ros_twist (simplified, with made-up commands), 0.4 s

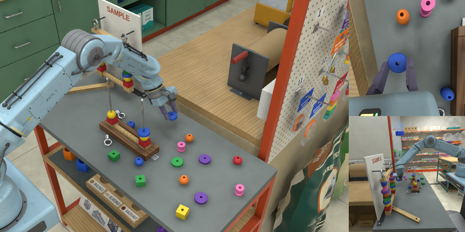R 705 -40 61, 5 -50 -87, -100 -9 -1, 38. Camera -66 -765 963, 57 51 -65, 68 -73 2

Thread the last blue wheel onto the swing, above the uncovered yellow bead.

twist: {linear: {x: -0.086, y: 0.105, z: 0.173}, angular: {x: -0.01, y: 0.00, z: -0.07}}
gripper: {position: 0.000}
